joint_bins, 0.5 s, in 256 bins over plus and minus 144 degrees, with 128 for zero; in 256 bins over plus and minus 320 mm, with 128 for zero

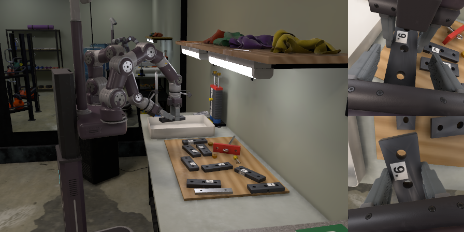R joints -20 21 35 79 0 45 -159, 460 -41 184, 0 0 -100, -1 -100 0, 50. L joints -56 -3 69 93 71 -49 155, 411 -44 202, 86 1 -51, 0 -100 -2, 84. Torso joints 790. Base. Camera -273 -1617 662, 40 88 -26, 91 -42 0

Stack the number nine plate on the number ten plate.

128 128 128 128 128 128 128 107 129 129 128 127 127 128 128 227 128 128 128 128
